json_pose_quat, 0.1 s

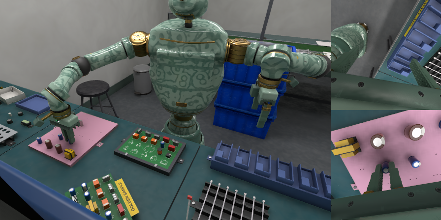R 541 -408 24, 0 0 -100, -23 -97 0, 15. L 405 311 171, -1 0 -100, 100 1 -1, 110. Base. Camera 1070 102 574, -82 -17 -54, -21 98 2
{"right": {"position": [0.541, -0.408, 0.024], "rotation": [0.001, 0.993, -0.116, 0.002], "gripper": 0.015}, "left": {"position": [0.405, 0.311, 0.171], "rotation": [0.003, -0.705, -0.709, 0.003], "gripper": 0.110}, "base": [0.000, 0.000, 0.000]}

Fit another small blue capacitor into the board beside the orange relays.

{"right": {"position": [0.541, -0.408, 0.031], "rotation": [0.001, 0.993, -0.116, 0.003], "gripper": 0.010}}
